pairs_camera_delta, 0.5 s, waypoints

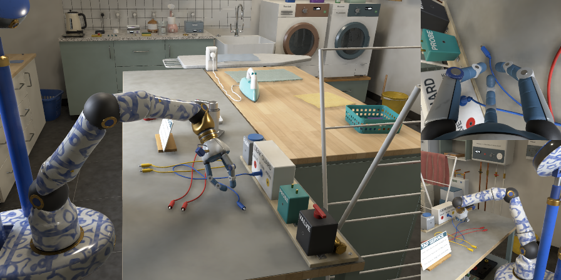R 59 136 1138, 40 89 -21, -44 38 81, 19, tips 0 -18 147, 15 9 147, -15 9 147. Base. Camera 634, 2 -91 -41

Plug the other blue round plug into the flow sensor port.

position x=+25 y=+38 z=-23 rotation rx=+0.0 ry=-2.9 rz=-1.5 grip=+1 thumb thumb_x=+0 thumb_y=-1 thumb_z=+0 index index_x=+0 index_y=+0 index_z=+0 middle middle_x=+0 middle_y=+0 middle_z=+1 | base forward=+0 left=+0 turn_left=+0.0
